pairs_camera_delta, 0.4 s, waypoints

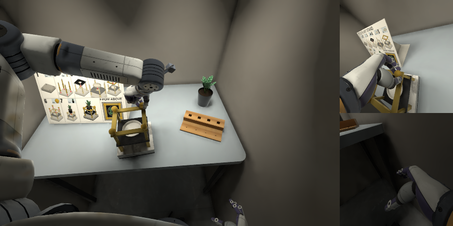R 237 437 624, -40 3 92, 83 -42 37, 96, tips 15 -12 123, 21 106 124, 4 106 125, -13 107 122, -28 104 102. L -118 -36 596, 0 67 75, 74 50 -45, 15, tips 15 -32 124, 24 -62 125, 4 -61 125, -10 -43 56, -19 -36 59. Base. Camera 1429, 0 -66 -75

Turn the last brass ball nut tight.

R: position x=+0 y=+0 z=+0 thumb thumb_x=+0 thumb_y=+0 thumb_z=+0 index index_x=+0 index_y=+0 index_z=+0 ring ring_x=+0 ring_y=+0 ring_z=+0 | L: position x=-1 y=-1 z=-1 rotation rx=+0.0 ry=+7.0 rz=+7.9 grip=-15 thumb thumb_x=+4 thumb_y=-31 thumb_z=-14 index index_x=-3 index_y=+16 index_z=-6 middle middle_x=+0 middle_y=+16 middle_z=-9 ring ring_x=-1 ring_y=+1 ring_z=+0 little little_x=+0 little_y=+2 little_z=+3 | base forward=+0 left=+0 turn_left=+0.0
